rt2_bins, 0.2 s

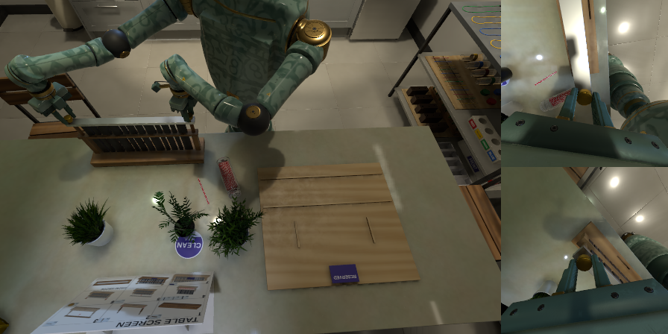R 599 -425 267, 2 0 -100, -100 -9 -2, 26. L 344 -65 266, 0 0 -100, -97 -25 0, 26. Base. Camera 754 454 1013, -41 -24 -88, -54 84 2

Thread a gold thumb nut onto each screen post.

0 129 128 128 129 130 42 254 128 128 128 129 128 42 255 128 128 128
